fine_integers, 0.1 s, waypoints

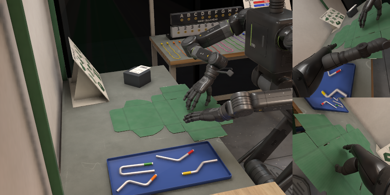R 359 31 876, 0 0 -100, 94 35 0, 79, tips 21 30 123, 22 120 118, 3 128 120, -14 121 116, -36 121 88. L 459 356 933, 11 -16 -98, -56 80 -20, 96, tips 122 -1 31, 26 -141 100, 4 -152 104, -17 -142 100, -36 -121 88. Base. Camera 890 1415 1646, -16 -88 -44, -98 21 -6
35871,3127,87639,17842,25795,5,7876,2101,3021,12318,2240,11970,11770,347,12824,11985,-1420,12100,11597,-3635,12054,8838,45948,35572,93347,-9181,29262,-2957,9600,12193,-70,3143,2585,-14081,10040,449,-15184,10357,-1714,-14183,10047,-3633,-12063,8826,0,0,0

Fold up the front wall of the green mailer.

35903,3058,86411,17937,25784,22,7938,2105,3006,12320,2243,11986,11780,382,12889,11922,-1375,12113,11661,-3631,12066,8826,48278,37045,93693,-7100,29779,-3600,9600,12202,-69,3186,2674,-14374,9649,310,-15171,10365,-1723,-14190,10018,-3631,-12060,8829,-1,54,0
